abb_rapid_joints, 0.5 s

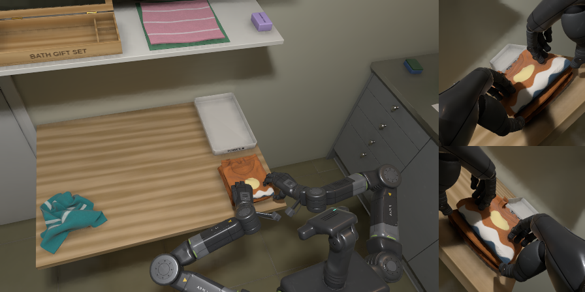R joints 125 36 -88 129 -132 78 -98, 532 -30 74, 36 11 -93, 88 29 38, 47, tips 15 16 125, 21 77 126, 4 77 126, -13 78 122, -28 80 110. L joints 105 47 -67 133 49 -79 63, 534 90 73, 35 -13 -93, -87 33 -37, 46, tips 14 -16 124, 21 -78 125, 4 -78 126, -13 -78 122, -28 -80 109. Torso joints 85. Base. Camera -48 537 1244, 56 -30 -77, -36 -93 9
T_ROB_R: MoveAbsJ [124.6,36.2,-88.2,129.4,-132.2,77.8,-98.2], vmax, fine, tool0;
T_ROB_R: g_MoveTo 46.7;
T_ROB_R: Set_thumb [14.6,15.8,124.8];
T_ROB_R: Set_index [21.2,77.4,125.7];
T_ROB_R: Set_middle [4.3,77.4,125.8];
T_ROB_R: Set_ring [-12.7,77.8,121.8];
T_ROB_R: Set_little [-27.8,79.8,109.6];
T_ROB_L: MoveAbsJ [105.3,47.1,-67.0,132.7,48.6,-79.4,62.9], vmax, fine, tool0;
T_ROB_L: g_MoveTo 46.2;
T_ROB_L: Set_thumb [14.4,-16.5,124.4];
T_ROB_L: Set_index [21.0,-77.5,125.2];
T_ROB_L: Set_middle [3.9,-77.9,125.7];
T_ROB_L: Set_ring [-13.0,-78.1,121.7];
T_ROB_L: Set_little [-27.9,-79.8,109.4];
Set_torso [85.3];
Set_base [0.0,0.0,0.0];

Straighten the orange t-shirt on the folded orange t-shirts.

T_ROB_R: MoveAbsJ [123.3,36.2,-89.1,129.6,-134.0,77.4,-97.7], vmax, fine, tool0;
T_ROB_R: g_MoveTo 46.9;
T_ROB_R: Set_thumb [14.7,15.5,124.8];
T_ROB_R: Set_index [21.2,77.6,125.7];
T_ROB_R: Set_middle [4.4,77.5,125.8];
T_ROB_R: Set_ring [-12.7,78.1,121.8];
T_ROB_R: Set_little [-27.8,80.0,109.6];
T_ROB_L: MoveAbsJ [103.9,47.1,-67.7,132.7,46.7,-79.0,63.4], vmax, fine, tool0;
T_ROB_L: g_MoveTo 46.5;
T_ROB_L: Set_thumb [14.6,-16.2,124.4];
T_ROB_L: Set_index [21.0,-77.7,125.2];
T_ROB_L: Set_middle [3.9,-77.9,125.6];
T_ROB_L: Set_ring [-12.9,-78.3,121.7];
T_ROB_L: Set_little [-27.9,-80.0,109.4];
Set_base [0.1,0.0,0.0];
